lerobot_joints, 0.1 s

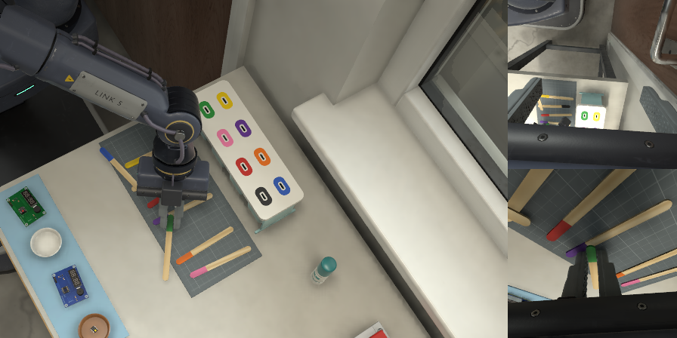R joints -53 76 -14 60 -30 59 97, 521 160 17, 36 -25 -90, 57 82 0, 11. L joints 0 -30 2 113 -19 97 0, 203 305 299, 0 0 -100, 0 100 0, 110. Torso joints 462. Camera 830 -32 1171, -25 29 -92, 53 84 12
{"right_j1.pos": -52.9, "right_j2.pos": 76.0, "right_j3.pos": -14.2, "right_j4.pos": 60.1, "right_j5.pos": -29.7, "right_j6.pos": 59.3, "right_j7.pos": 97.4, "right_grip.pos": 10, "left_j1.pos": 0.1, "left_j2.pos": -29.8, "left_j3.pos": 2.2, "left_j4.pos": 113.4, "left_j5.pos": -19.1, "left_j6.pos": 96.7, "left_j7.pos": -0.4, "left_grip.pos": 100, "t1.pos": 462.0}

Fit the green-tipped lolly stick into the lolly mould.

{"right_j1.pos": -52.9, "right_j2.pos": 76.0, "right_j3.pos": -14.2, "right_j4.pos": 60.1, "right_j5.pos": -29.7, "right_j6.pos": 59.3, "right_j7.pos": 97.4, "right_grip.pos": 0, "left_j1.pos": 0.1, "left_j2.pos": -29.8, "left_j3.pos": 2.2, "left_j4.pos": 113.4, "left_j5.pos": -19.1, "left_j6.pos": 96.7, "left_j7.pos": -0.4, "left_grip.pos": 100, "t1.pos": 462.0}
